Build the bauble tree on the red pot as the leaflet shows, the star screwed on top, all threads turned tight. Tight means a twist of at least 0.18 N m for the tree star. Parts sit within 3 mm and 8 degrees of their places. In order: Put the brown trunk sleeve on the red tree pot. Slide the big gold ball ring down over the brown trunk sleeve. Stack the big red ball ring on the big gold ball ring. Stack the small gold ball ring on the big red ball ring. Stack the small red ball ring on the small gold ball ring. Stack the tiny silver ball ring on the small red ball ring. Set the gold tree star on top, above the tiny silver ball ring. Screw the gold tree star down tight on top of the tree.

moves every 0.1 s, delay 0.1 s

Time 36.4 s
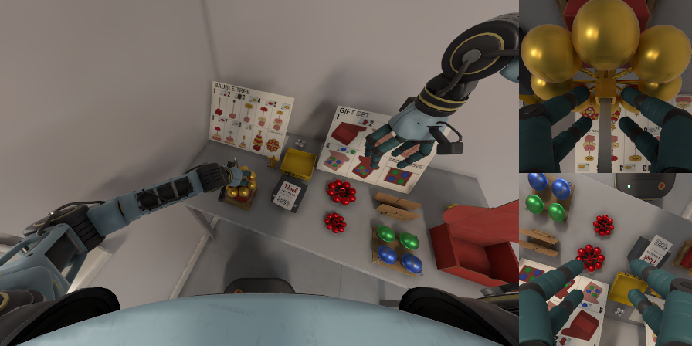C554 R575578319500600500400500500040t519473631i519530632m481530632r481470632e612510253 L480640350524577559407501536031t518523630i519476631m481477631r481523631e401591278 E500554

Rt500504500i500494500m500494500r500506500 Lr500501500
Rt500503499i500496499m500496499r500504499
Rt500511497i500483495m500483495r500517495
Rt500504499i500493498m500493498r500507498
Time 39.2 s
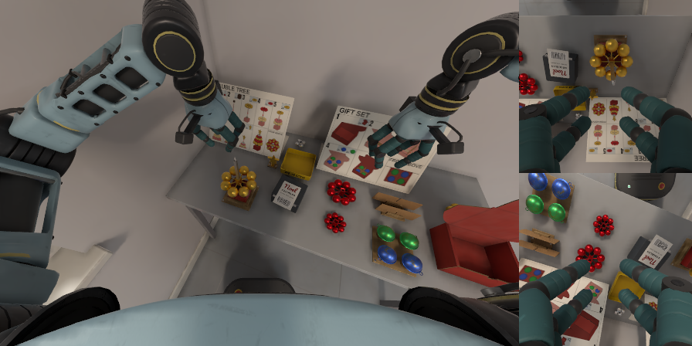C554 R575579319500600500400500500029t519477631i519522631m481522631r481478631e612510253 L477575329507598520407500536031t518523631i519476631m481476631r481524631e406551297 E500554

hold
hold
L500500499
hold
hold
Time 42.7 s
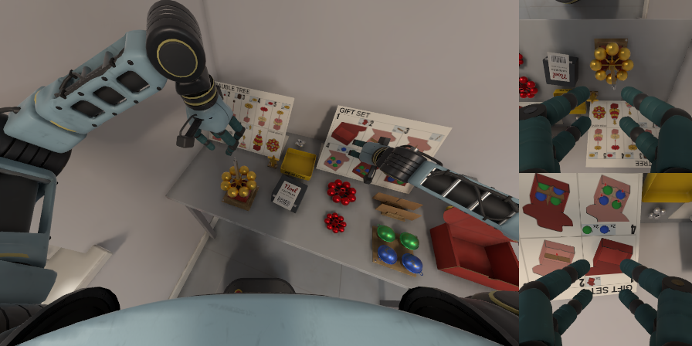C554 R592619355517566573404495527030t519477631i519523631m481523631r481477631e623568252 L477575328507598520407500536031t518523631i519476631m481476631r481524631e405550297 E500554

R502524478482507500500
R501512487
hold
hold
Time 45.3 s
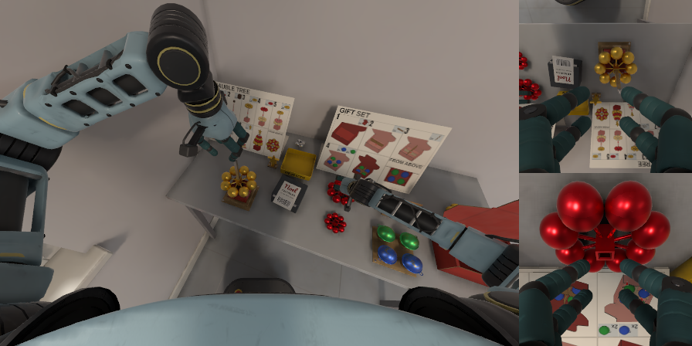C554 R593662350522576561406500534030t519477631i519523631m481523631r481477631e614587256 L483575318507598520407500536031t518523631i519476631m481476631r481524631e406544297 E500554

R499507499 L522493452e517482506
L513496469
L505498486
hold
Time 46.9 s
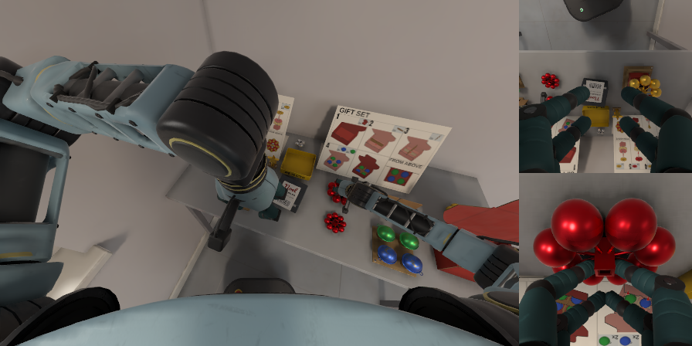C554 R592664350522576561406500534013t519485630i519514631m481505627r481495627e613588256 L497575289507598520407500536031t518523631i519476631m481476631r481524631e422535302 E500554

R500485499i500472485m500482490r500518490
R498477499500499500500t500517493i500473486m500483491r500517491
R492467499500498500500t500516493
R482459499500496500500i500474487m500484491r500516491
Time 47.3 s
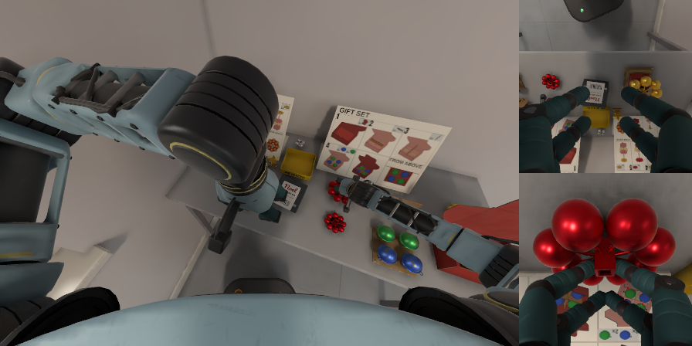C554 R592658350521576561406500533013t519485630i519514631m481505628r481495628e615585256 L497575289507598520407500536031t518523631i519476631m481476631r481524631e422535302 E500554

R467453498500491500500t500515494i500475488m500485492r500515492
R452449498500486500500i500476488m500486492r500514492
R439448498500480500500t500514494e502489510
R432449498500476500500t500514495i500477489m500487493r500513493e499491514
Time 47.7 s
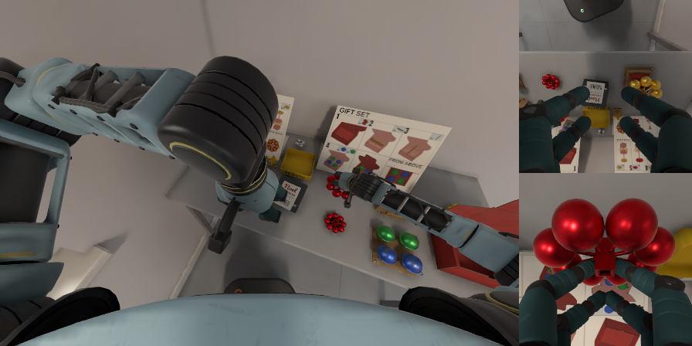C554 R582646350516576563403500524013t519485630i519514631m481505628r481495628e617581257 L497575289507598519407500536031t518523631i519476631m481476631r481524631e422535303 E500554

R429450498500472500500t500513495
R428451498500469500500
R429450498500467500500
R430449498500465500500i500478490m500488494r500512494
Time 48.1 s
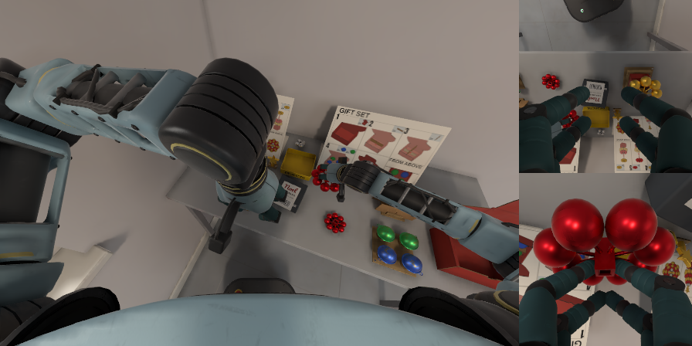C554 R559629349495577564400501492013t519485630i519514631m481505628r481495628e616579262 L497576289507598519407500536031t518523631i519476631m481476631r481524631e422536303 E500554

R431449499500464500500t500513495i500479490
R432449499500463500500m500489494r500511494
R431449499500463501500t500512495
R430450499500463501500
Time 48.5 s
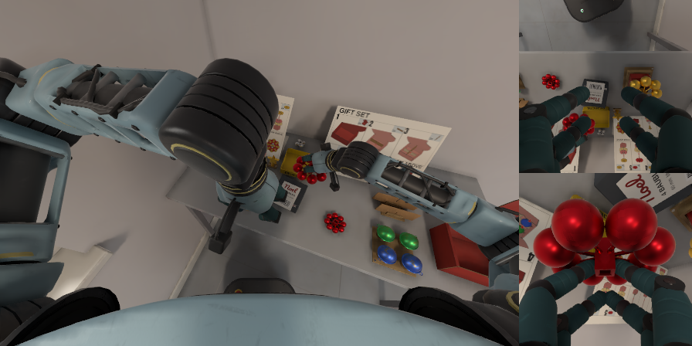C554 R540616349475577559408501460013t519485630i519514631m481506628r481494628e612578270 L497576289507598520407500536031t518523631i519476631m481476631r481524631e422536303 E500554

R428451499500463501500
R426454499500464501500
R423458498500466501500
R420463498500468500500
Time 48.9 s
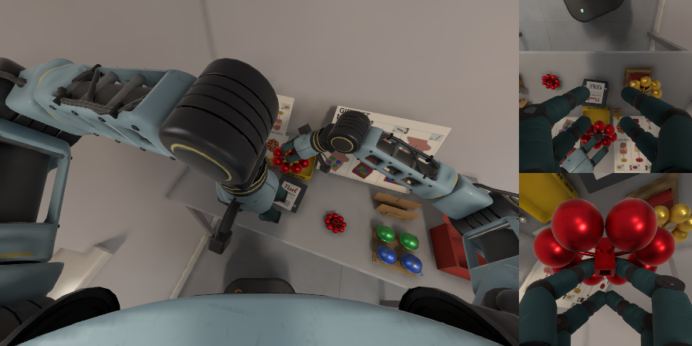C554 R518602349455577545430500429013t519485630i519514631m481506628r481494628e602577284 L497576289507598520407500536031t518523631i519476631m481476631r481524631e422535302 E500554

R418470498501471500500
R417478498501474500500
R422487497501478501500
R431496497501483501500
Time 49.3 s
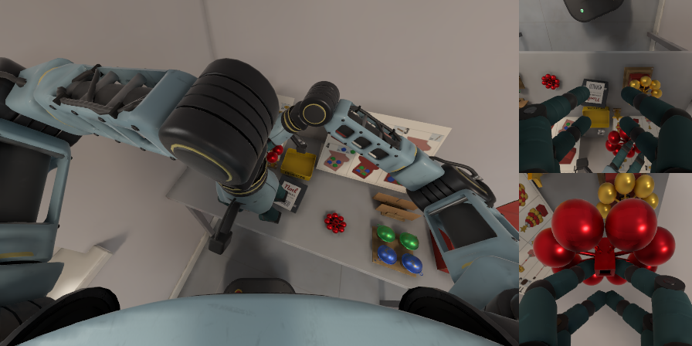C554 R490593349442577527457500410013t519485630i519514631m481506628r481494628e584575297 L497576288507598520407500536031t518523631i519476631m481476631r481524631e423535302 E500554

R448505497
R464511498500495500500
R480511499
R491507499
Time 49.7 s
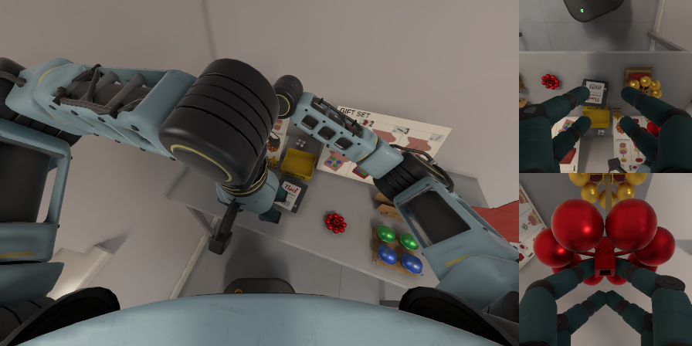C554 R477594348440577522466500406013t519485630i519514631m481506628r481494628e573575300 L497576288508598520407500536031t518523631i519476631m481476631r481524631e423535302 E500554

hold
hold
hold
hold
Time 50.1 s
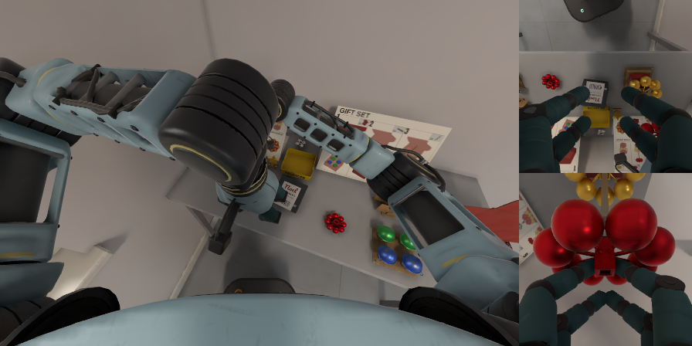C554 R476596348440577522465500406013t519485630i519514631m481506628r481494628e573575300 L497576288508598519407500536031t518523631i519476631m481476631r481524631e423535302 E500554

hold
hold
R501500499
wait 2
R501504499500499501500
R501508499500499502500
R501512499
R500513498
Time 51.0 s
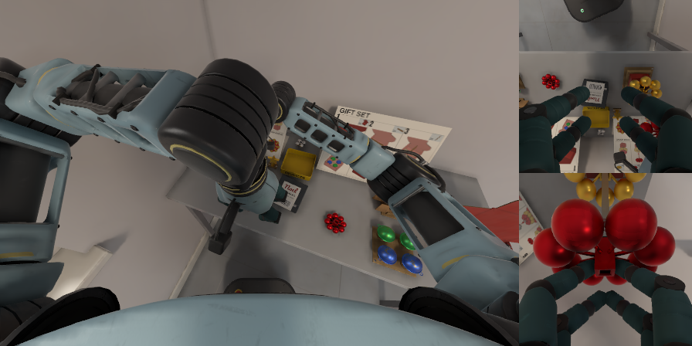C554 R476597349439576522466500406013t519485630i519514631m481506628r481494628e573577300 L497576288508598519407500536031t518523631i519476631m481476631r481524631e423535302 E500554

R500515498
R500515498
R500515498
R500514499
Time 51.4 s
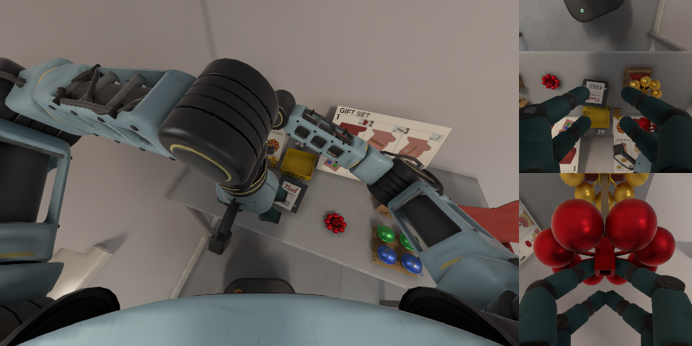C554 R476602348438576521466499406013t519485630i519514631m481506628r481494628e574579298 L497576288508598519407500536031t518523631i519476631m481476631r481524631e423535302 E500554

R500514499
R500516499
R500522499
R500530499
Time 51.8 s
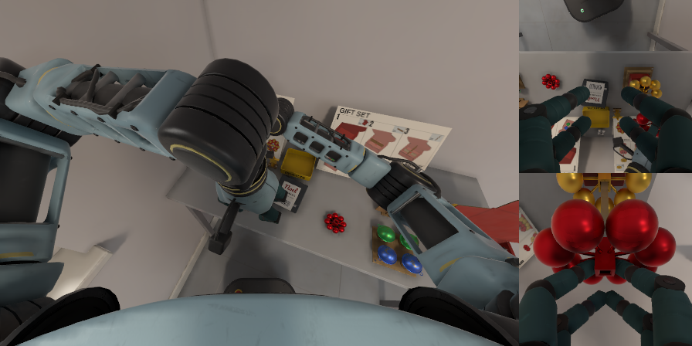C554 R476607348438576521466499406013t519485630i519514631m481506628r481494628e574581297 L497576288508598520407500536031t518523631i519476631m481476631r481524631e423535302 E500554

R501538499
R500545499
R500550499
R500551499
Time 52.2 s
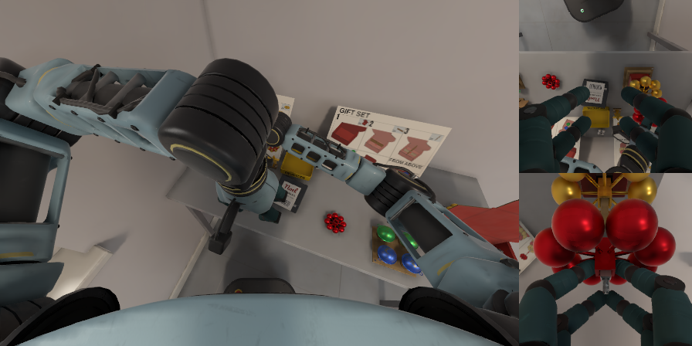C554 R476618349438576521466499406013t519485630i519514631m481506628r481494628e573586295 L497576288508598520407500536031t518523631i519476631m481476631r481524631e423535302 E500554

R501542499
R501529499
hold
R500507499
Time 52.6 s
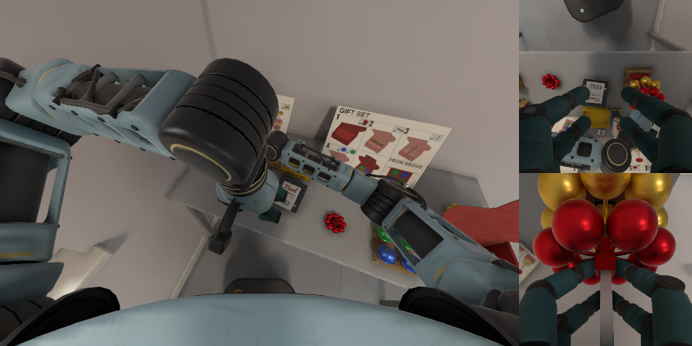C554 R476631349438576521466499406013t519485630i519514631m481506628r481494628e573590293 L497576288508598520407500536031t518523631i519476631m481476631r481524631e423535302 E500554

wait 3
Rt500506498i500488496m500494497r500506497
R500500499t501500500i500501500m500501500r500501500
Rt500498500i500502500m500502500r500498500
Rt500496500i500504500m500504500r500496500
Rt500492500i500507500m500511501r500488501
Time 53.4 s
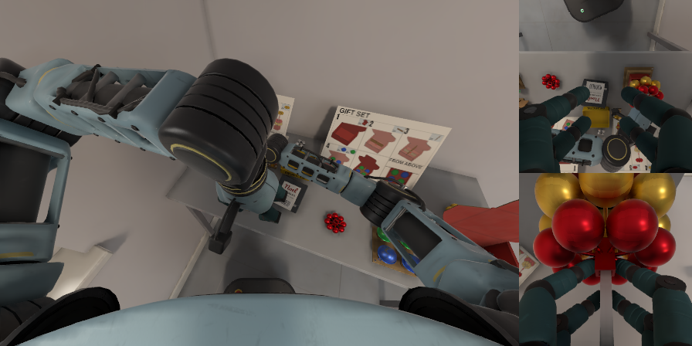C554 R476632349439576521466499406018t519483630i519517631m481508628r481492628e572590292 L497576289508598519407500536031t518523631i519476631m481476631r481524631e423535302 E500554

Rt500491501i500508500m500513502r500487502
Rt500496501i500505500m500512502r500488502
Rm500508502r500492502
Rr500495501
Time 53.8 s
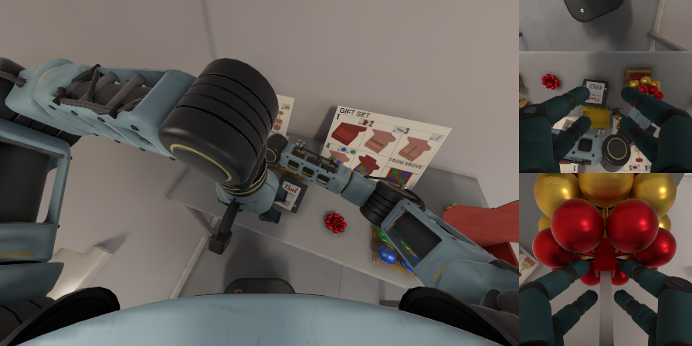C554 R476632349439576522466499406031t519476631i519523631m481521630r481480630e573590292 L497576288508598520407500536031t518523631i519476631m481476631r481524631e423535302 E500554

R501499499500500501500
R501497499
R502494498m500501500
R505490497
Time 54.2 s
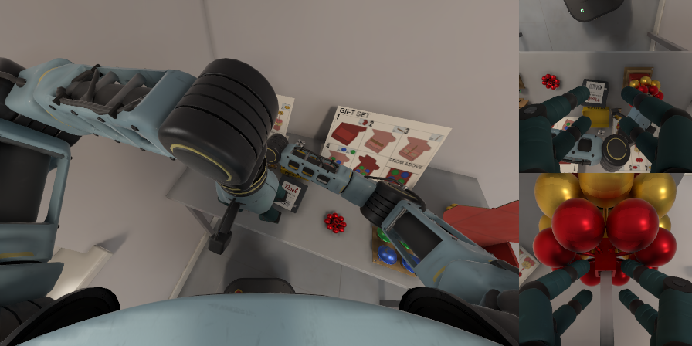C554 R476631349438576521466499406031t519477631i519523631m481523631r481477631e573590292 L497576288508598519407500536031t518523631i519476631m481476631r481524631e423535302 E500554

R509484495r500499500
R517478493
R525471490
R533466487
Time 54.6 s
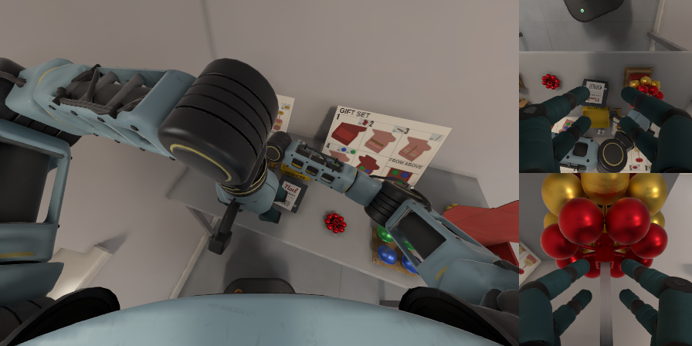C554 R479627347438575522466499406031t519477631i519523631m481523631r481477631e578589292 L497576288508598519407500536031t518523631i519476631m481476631r481524631e423535302 E500554

R540463484
R543460483
R543456483
R543452482498503496500
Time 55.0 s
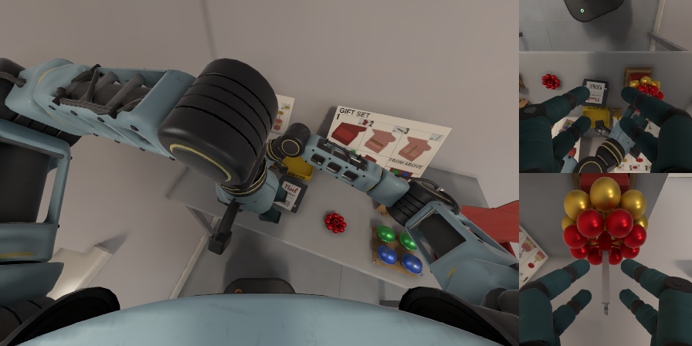C554 R491616343438575522466499406031t519477631i519523631m481523631r481476631e590585289 L497576288508598519407500536031t518523631i519476631m481476631r481524631e422535302 E500554

R544450479496510491500e531469497
R544451477492519484500
R542453477488527478500
R539457478485532475500
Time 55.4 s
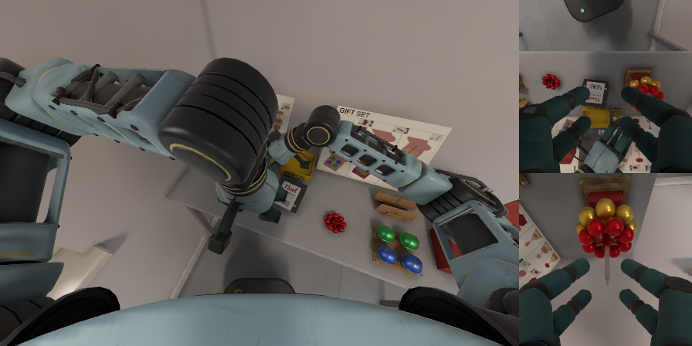C554 R506599336451583526452499412031t519477631i519523631m481523631r481476631e598575288 L497575289508598519407500536031t518523631i519476631m481476631r481524631e422535302 E500554

R535461481483533476500
R532467483484530479500
R528474485486524484500
R523485487489517488500e497478507
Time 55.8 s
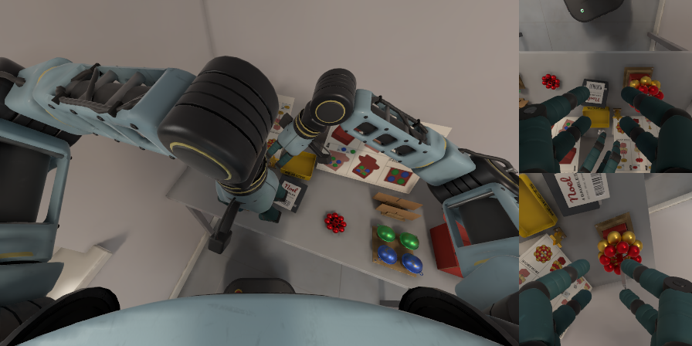C554 R518589331479595522426499432031t519477631i519523631m481523631r481476631e595565294 L497575289508598519407500536031t518523631i519476631m481476631r481524631e423535302 E500554

R517497490492511492500e502485502
R511505494e503488500
hold
hold
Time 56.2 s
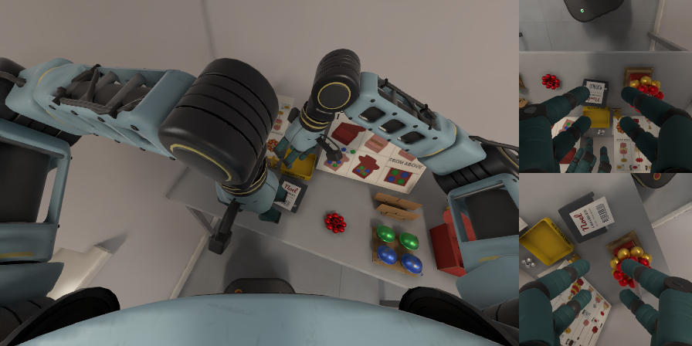C554 R522589329487598517420500440031t519477631i519523631m481523631r481476631e596562294 L497576288508598520407500536031t518523631i519476631m481476631r481524631e422535302 E500554

hold
hold
hold
B501499498
B503498493
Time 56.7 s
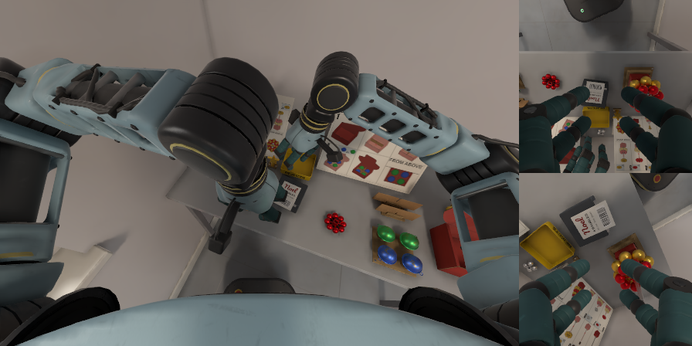C554 R522589329488598517420500440031t519477631i519523631m481523631r481476631e596561294 L497576288508598519407500536031t518523631i519476631m481476631r481524631e423535303 E500554

B506496486
B509493478
B512490470
B515488463
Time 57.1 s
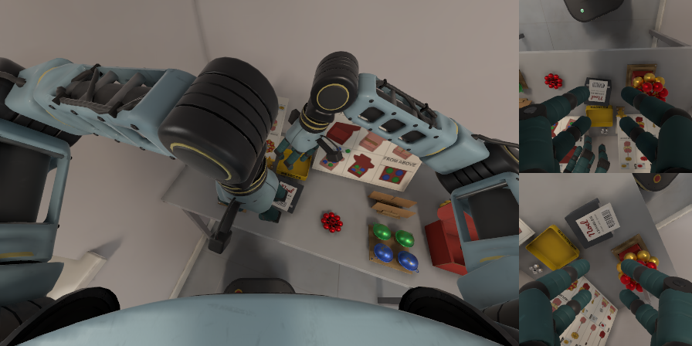C554 R522589329488598517420500440031t519477631i519523631m481523631r481476631e597561295 L497576289508598520407500536031t518523631i519476631m481476631r481524631e423536303 E500554

B518485456
B521483449
B524481442
B526479436
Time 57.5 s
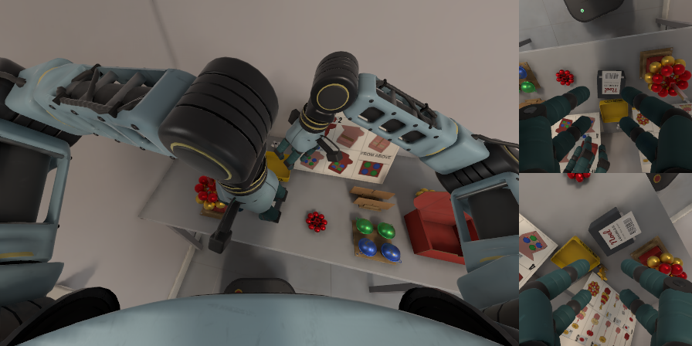C554 R522589329488598517420500440031t519477631i519523631m481523631r481476631e599561294 L497576289508598520407500536031t518523631i519476631m481476631r481524631e426535306 E500554

B527476431
B529475426
B531473422
B533472418
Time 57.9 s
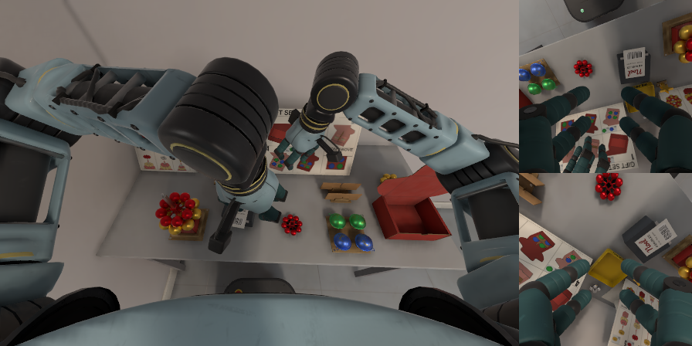C554 R522589329488598517420500440031t519477631i519523631m481523631r481476631e596561294 L497576288508598519407500536031t518523631i519476631m481476631r481524631e423535302 E500554

B533471416
B534471413
B535470412
B535469411
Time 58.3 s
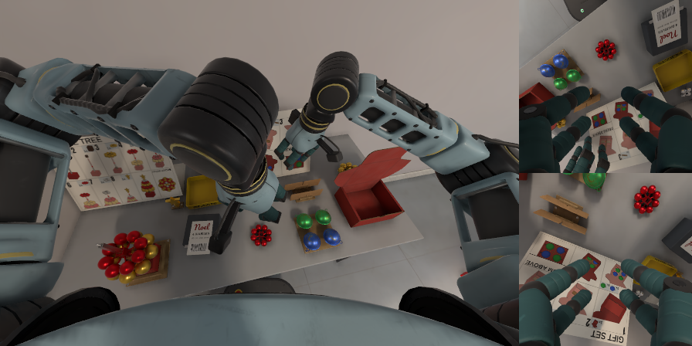C554 R522589328488598516420500440031t519477631i519523631m481523631r481476631e600561293 L497576288508598519407500536031t518523631i519476631m481476631r481524631e427535306 E500554

B535469411
B535469411
B534470412
B533470415
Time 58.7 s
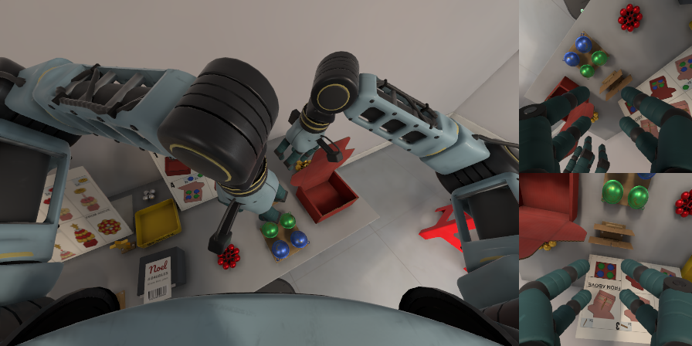C554 R522589328488598516420500440031t519477631i519523631m481523631r481476631e600561292 L497576288508598519407500536031t518523631i519476631m481476631r481524631e427535306 E500554

L500499498 B533472417
R500499497 B532473421
B530474425
B528476430
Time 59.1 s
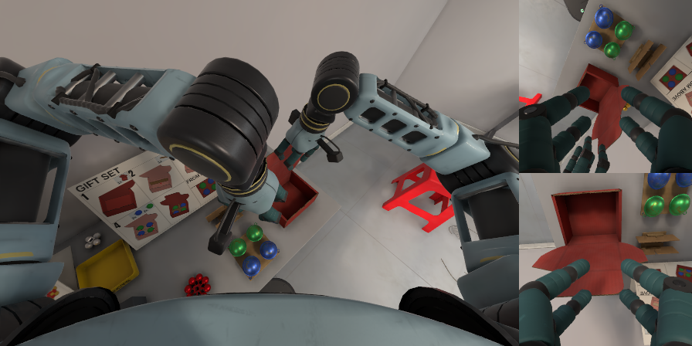C554 R522589328488598517420500440031t519477631i519523631m481523631r481476631e599561293 L497576288508598519407500536031t518523631i519476631m481476631r481524631e426535305 E500554

B526478434
B524480440
B522482446
B519485453
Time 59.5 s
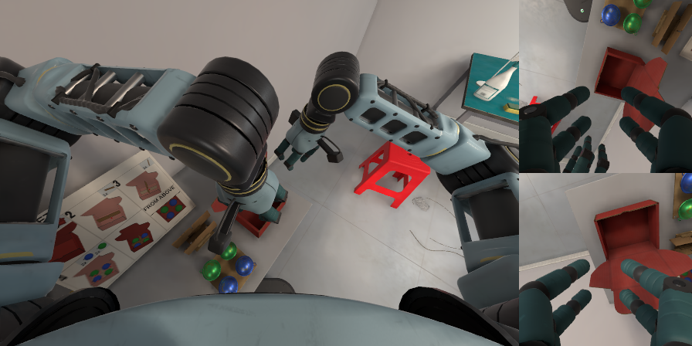C554 R522589328487598517420500440031t519477631i519523631m481523631r481476631e598561293 L497575288507598519407500536031t518523631i519476631m481476631r481524631e425535305 E500554

B516487460
B513489467
B510492475
B507495483
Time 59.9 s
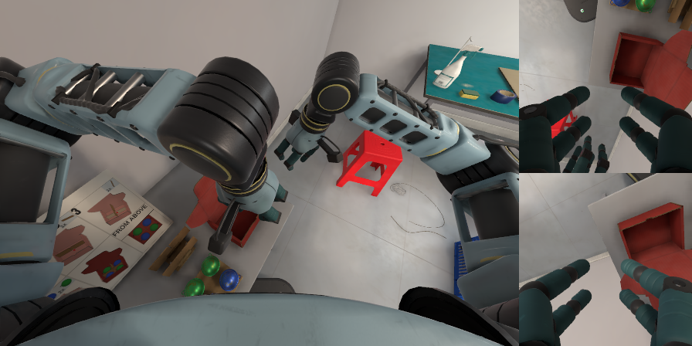C554 R522589328487598517420500440031t519477631i519523631m481523631r481476631e597561293 L497575288507598519407500536031t518523631i519476631m481476631r481524631e423535303 E500554

B504497491
hold
hold
hold
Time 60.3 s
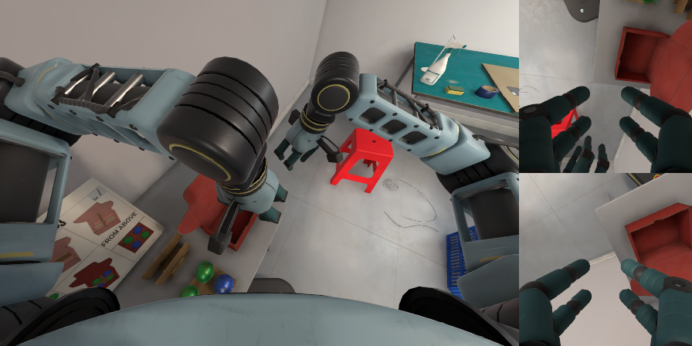C554 R522589328488598517420500440031t519477631i519523631m481523631r481476631e596561294 L497575288507598519407500536031t518523631i519476631m481476631r481524631e422535302 E500554

hold
hold
L494504506t500506499i500494500m500494500r500506500
L487507513t500518499i500483500m500482500r500518500
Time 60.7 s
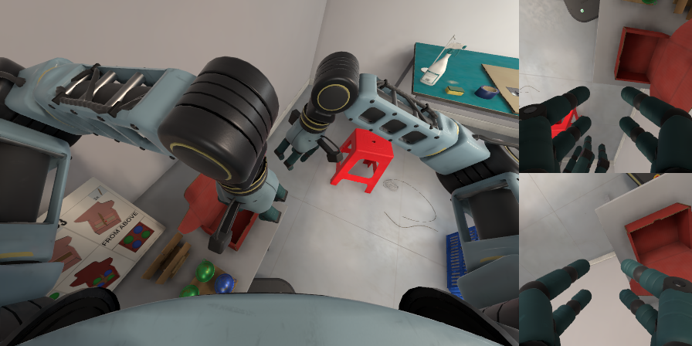C554 R522589328488598517420500440031t519477631i519523631m481523631r481476631e596561294 L497576289508598519407500536033t518524631i519476631m481476631r481524631e422536302 E500554

L475511526499501500500t500529500i500471500m500471500r500529500
L464512539498501501500t500535500i500464500m500464500r500536500
L452510552497502501500t500524500i500474500m500474500r500526500
L443507563497503502500t500514499i500482499m500482499r500518499
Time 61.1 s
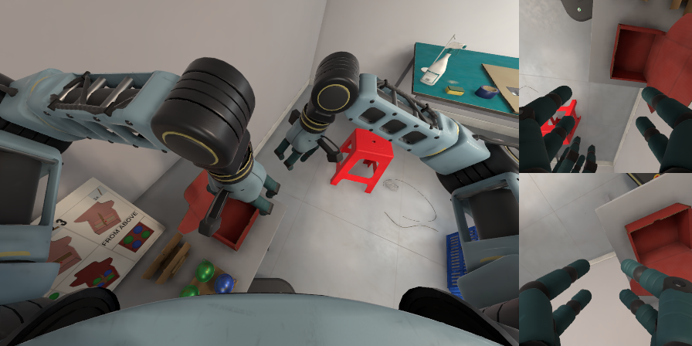C554 R522589328487598517420500440031t519477631i519523631m481523631r481476631e596561294 L490579297508598518407500537093t518556632i519447632m481446632r481554632e410541299 E500554

L437504569496503503500t500506499
L435504572495504503500
L434506573494504504500
L434510573494504504500e480507484
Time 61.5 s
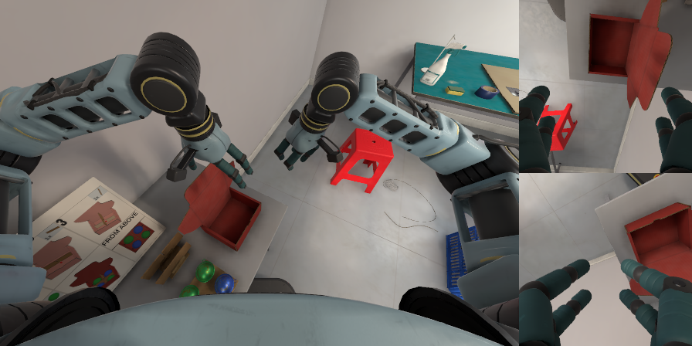C554 R522589328488598517420500440031t519477631i519523631m481523631r481476631e597561294 L472580318506599512409501540112t518566631i519434631m481434631r481566631e397547291 E500554

L435519572495504504500
L438528569495504504500
L444544562496504504500
L452558553496503504500
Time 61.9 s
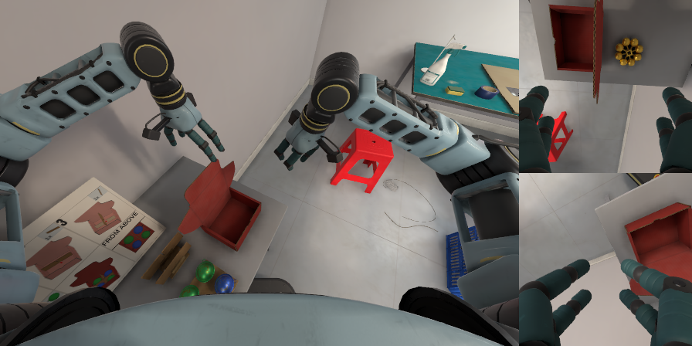C554 R522589328488598517420500440031t519477631i519523631m481523631r481476631e597561294 L451588342503600503411502545112t518566631i519434631m481434631r481566631e395550289 E500554

L464567539497503503500
L475568526498502503500
L486559514
L493546507
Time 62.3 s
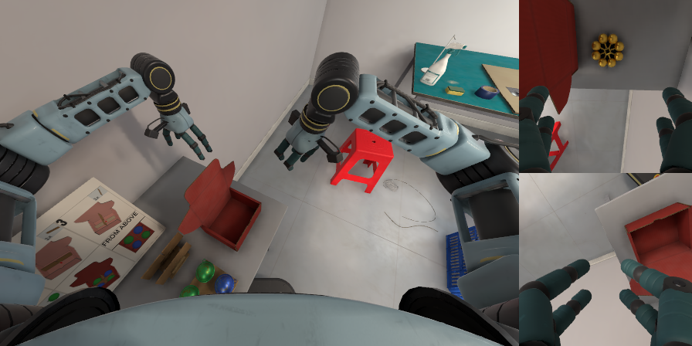C554 R522589328488598517420500440031t519477631i519523631m481523631r481476631e597561294 L441606352501600499412502547112t518566631i519434631m481434631r481566631e397557290 E500554

L498528502e503507502
L500514500
hold
hold
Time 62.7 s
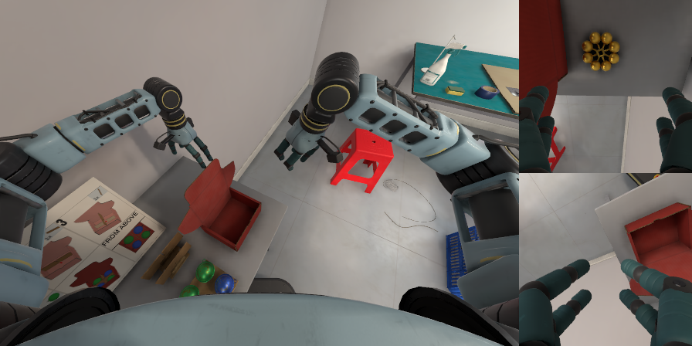C554 R522589328488598517420500440031t519477631i519523631m481523631r481476631e597561294 L440615354500600500412500548112t518566631i519434631m481434631r481566631e397559290 E500554

L500500499
hold
L500501499
L499507498
L496516496500499500500
